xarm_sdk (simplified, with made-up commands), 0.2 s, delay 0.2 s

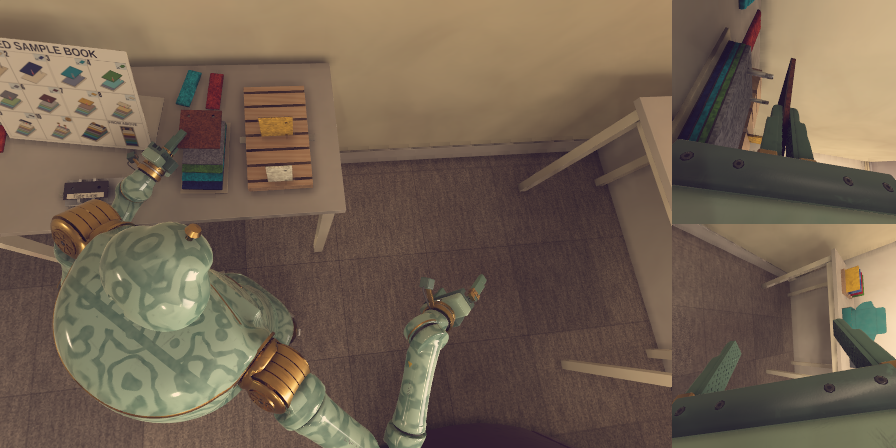R 478 -488 204, 82 -21 -53, 46 -30 84, 110. L 392 389 88, 100 6 1, -1 0 100, 6. Base. Camera 166 -213 1102, 27 8 -96, 59 -80 10
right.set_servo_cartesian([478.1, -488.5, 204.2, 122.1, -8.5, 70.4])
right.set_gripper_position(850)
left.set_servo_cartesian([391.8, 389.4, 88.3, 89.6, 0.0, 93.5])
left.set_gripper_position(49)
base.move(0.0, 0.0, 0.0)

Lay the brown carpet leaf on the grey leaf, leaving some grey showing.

right.set_servo_cartesian([478.2, -488.3, 204.2, 122.1, -8.5, 70.4])
left.set_servo_cartesian([391.5, 390.0, 83.7, 89.7, 0.2, 93.5])
left.set_gripper_position(4)
base.move(-0.2, 0.1, 0.0)
